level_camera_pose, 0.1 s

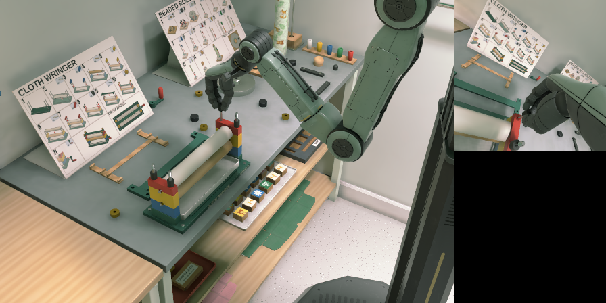R -20 914 1399, 1 100 1, -68 0 74, 7, tips 20 41 148, 31 68 150, 9 67 150, -13 52 68. Base. Camera 1119, 0 62 79, 100 0 0
R495729600501600501432500574007t500500500i500500500m500500500r500500500 B500500500

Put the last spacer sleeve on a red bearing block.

R495735600501600501432500574000t502510497i499496499m499496498r500499500
